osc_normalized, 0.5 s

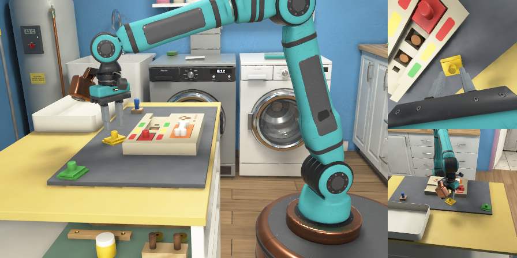R 746 185 66, 0 0 -100, 61 80 0, 34. Camera 434 1238 385, 7 -95 -30, -100 -6 -3

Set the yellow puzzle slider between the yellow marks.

[-0.001, 0.004, -0.104, 0.000, 0.000, 0.000, 0.38]
